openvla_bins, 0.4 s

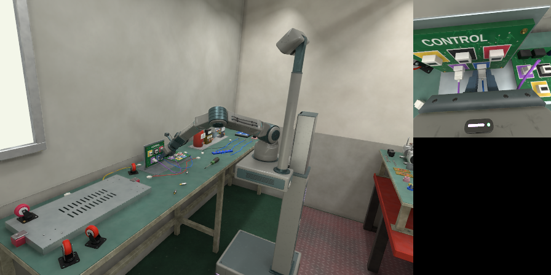R -303 133 1633, -63 58 52, 49 -22 84, 18. Base. Camera 658, 6 -96 -28

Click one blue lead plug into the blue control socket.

129 129 128 128 128 128 0 128 128 128
